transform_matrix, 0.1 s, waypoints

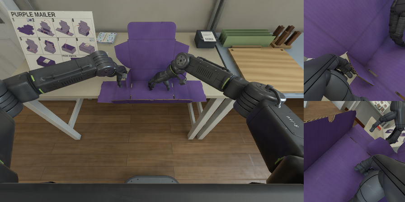R 571 -39 833, 1 1 -100, 5 100 1, 81, tips 12 -8 104, 17 87 105, 2 89 104, -11 90 102, -24 88 86. L 579 148 883, -3 1 -100, -97 22 4, 50, tips 13 -8 105, 17 -71 105, 3 -71 105, -10 -71 102, -23 -73 92. Base. Head 0 55. Camera 124 1 1372, 57 0 -82, 0 -100 0
right matrix: -0.999 0.049 0.011 0.571 0.049 0.999 0.011 -0.039 -0.010 0.012 -1.000 0.833; gripper: 0.081; thumb: 0.012 -0.008 0.104; index: 0.017 0.087 0.105; middle: 0.002 0.089 0.104; ring: -0.011 0.090 0.102; little: -0.024 0.088 0.086
left matrix: -0.223 -0.974 -0.034 0.579 -0.975 0.223 0.015 0.148 -0.007 0.037 -0.999 0.883; gripper: 0.050; thumb: 0.013 -0.008 0.105; index: 0.017 -0.071 0.105; middle: 0.003 -0.071 0.105; ring: -0.010 -0.071 0.102; little: -0.023 -0.073 0.092
base: 0.000 0.000 0.000
head: 0.003 0.968

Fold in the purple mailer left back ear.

right matrix: -0.999 0.045 0.001 0.569 0.045 0.999 -0.005 -0.041 -0.002 -0.005 -1.000 0.825; gripper: 0.080; thumb: 0.012 -0.009 0.104; middle: 0.004 0.089 0.105; little: -0.023 0.088 0.086
left matrix: -0.045 -0.993 0.112 0.586 -0.999 0.046 0.001 0.091 -0.006 -0.111 -0.994 0.870; gripper: 0.051; thumb: 0.013 -0.008 0.104; index: 0.018 -0.073 0.105; ring: -0.010 -0.072 0.102
base: -0.001 0.000 0.000
